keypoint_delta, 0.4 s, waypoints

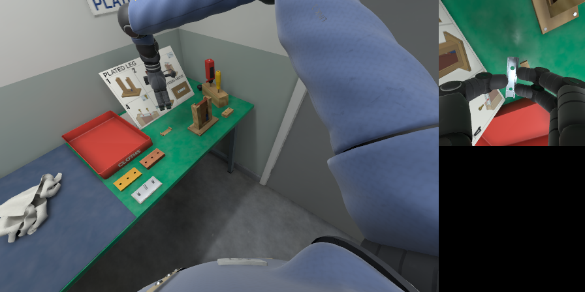R -269 492 683, -1 100 1, 40 2 -92, 10, tips 0 -17 158, 15 16 160, -15 15 160. Base. Camera 619, 0 76 65, 100 0 0

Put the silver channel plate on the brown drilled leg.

R573450500501501486501500511t500502499i500499500m500498499 B500500500
